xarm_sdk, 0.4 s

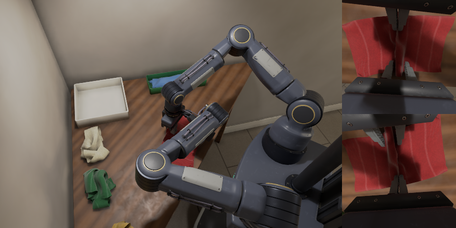R 479 -15 27, -7 0 -100, 4 100 0, 2. L 379 -23 16, 24 -1 -97, -4 -100 0, 30. Base. Camera 223 521 889, 28 -55 -78, -87 -50 4
right.set_servo_cartesian([478.9, -14.8, 26.7, 179.9, -4.0, 177.9])
right.set_gripper_position(15)
left.set_servo_cartesian([378.7, -22.6, 15.8, -179.9, -13.9, -2.1])
left.set_gripper_position(236)
base.move(0.0, 0.0, 0.0)

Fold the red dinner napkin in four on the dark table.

right.set_servo_cartesian([478.9, -14.7, 26.6, 179.9, -4.0, 177.8])
right.set_gripper_position(25)
left.set_servo_cartesian([378.4, -22.6, 14.3, -179.9, -13.9, -2.1])
left.set_gripper_position(190)
base.move(-0.1, 0.0, 0.0)
